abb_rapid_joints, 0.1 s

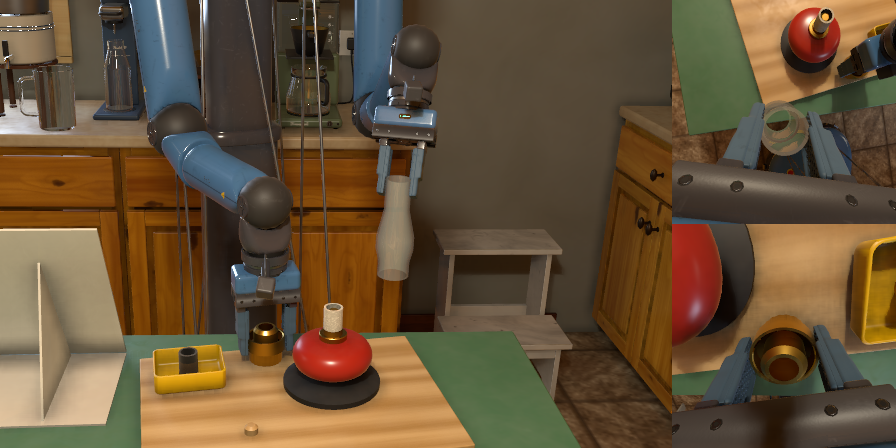R joints -8 9 82 0 -91 -163, 485 -159 40, 0 0 -100, -16 -99 0, 58. L joints -16 3 126 10 -103 162, 472 62 256, 36 -28 -89, -62 -79 0, 39. Torso joints 845. Base. Camera 1519 -536 643, -85 40 -35, 42 91 3
T_ROB_R: MoveAbsJ [-7.8,8.6,82.3,0.3,-91.0,-162.9], vmax, fine, tool0;
T_ROB_R: g_MoveTo 57.5;
T_ROB_L: MoveAbsJ [-16.2,2.5,125.6,10.2,-102.6,162.5], vmax, fine, tool0;
T_ROB_L: g_MoveTo 38.8;
Set_torso [845.0];
Set_base [0.0,0.0,0.0];

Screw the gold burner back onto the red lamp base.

T_ROB_R: MoveAbsJ [-7.9,8.1,84.3,0.4,-92.0,-162.8], vmax, fine, tool0;
T_ROB_R: g_MoveTo 47.4;
T_ROB_L: MoveAbsJ [-16.2,2.5,125.8,10.2,-102.7,162.5], vmax, fine, tool0;
T_ROB_L: g_MoveTo 29.7;
Set_base [0.1,0.0,0.0];
